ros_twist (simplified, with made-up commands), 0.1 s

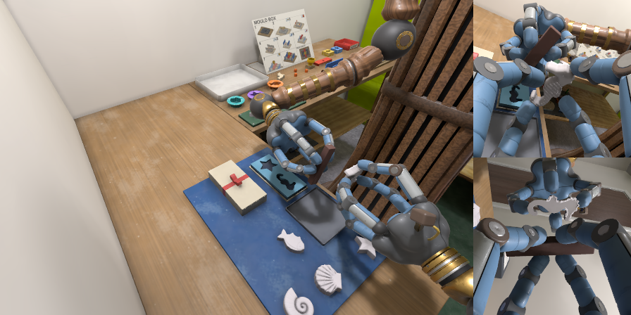R 556 -13 1028, 22 98 0, 54 -12 83, 25, tips 0 -23 177, 22 -3 177, -2 21 178, -22 3 177. L 540 73 1024, -21 -98 0, -30 7 95, 67, tips 0 42 179, 26 0 173, 0 -44 179, -26 0 173. Base. Camera 934 208 1418, -41 -61 -68, -81 58 -3

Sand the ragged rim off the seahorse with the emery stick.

right_twist: {linear: {x: -0.018, y: 0.021, z: 0.008}, angular: {x: 0.00, y: 0.00, z: 0.00}}
right_gripper: {position: 0.010}
right_thumb: {thumb_x: 0.000, thumb_y: 0.000, thumb_z: 0.000}
right_index: {index_x: 0.000, index_y: 0.000, index_z: 0.000}
right_middle: {middle_x: 0.000, middle_y: 0.000, middle_z: 0.000}
right_ring: {ring_x: 0.000, ring_y: 0.000, ring_z: 0.000}
left_twist: {linear: {x: 0.000, y: 0.000, z: 0.000}, angular: {x: 0.00, y: 0.00, z: 0.00}}
left_gripper: {position: 0.052}
left_thumb: {thumb_x: 0.000, thumb_y: 0.000, thumb_z: 0.000}
left_index: {index_x: 0.000, index_y: 0.000, index_z: 0.000}
left_middle: {middle_x: 0.000, middle_y: 0.000, middle_z: 0.000}
left_ring: {ring_x: 0.000, ring_y: 0.000, ring_z: 0.000}
cmd_vel: {linear: {x: 0.000, y: 0.000}, angular: {z: 0.00}}
